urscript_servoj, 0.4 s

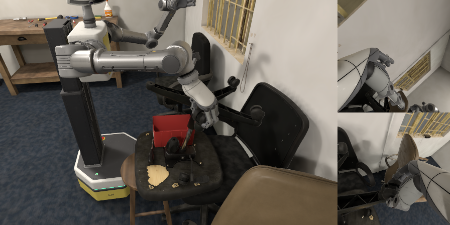R joints -48 109 46 67 -79 68 -144, 504 -708 1100, 2 24 -97, 62 -77 -18, 42, tips 14 21 134, 26 79 136, 7 80 135, -11 80 132. L joints 55 38 -6 105 -93 47 -109, 575 39 1349, -14 -99 2, -97 14 -21, 104, tips 9 10 133, 25 -112 135, 7 -113 135, -11 -113 131. Torso joints 669. Camera 304 -1291 1545, 11 81 -58, 99 -14 0
servoj([-0.8322, 1.9066, 0.8065, 1.1746, -1.3810, 1.1813, -2.5198]) # right
rq_move(152) # right
set_thumb([0.014, 0.021, 0.134]) # right
set_index([0.026, 0.079, 0.136]) # right
set_middle([0.007, 0.080, 0.135]) # right
set_ring([-0.011, 0.080, 0.132]) # right
servoj([0.9605, 0.6646, -0.0967, 1.8267, -1.6215, 0.8210, -1.9095]) # left
rq_move(0) # left
set_thumb([0.009, 0.010, 0.133]) # left
set_index([0.025, -0.112, 0.135]) # left
set_middle([0.007, -0.113, 0.135]) # left
set_ring([-0.011, -0.113, 0.131]) # left
set_torso([0.669])

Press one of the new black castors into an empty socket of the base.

servoj([-0.8359, 1.8920, 0.7968, 1.1952, -1.3882, 1.1636, -2.5123]) # right
rq_move(189) # right
set_thumb([0.019, 0.061, 0.120]) # right
set_index([0.023, 0.057, 0.129]) # right
set_middle([0.006, 0.068, 0.132]) # right
set_ring([-0.012, 0.073, 0.131]) # right
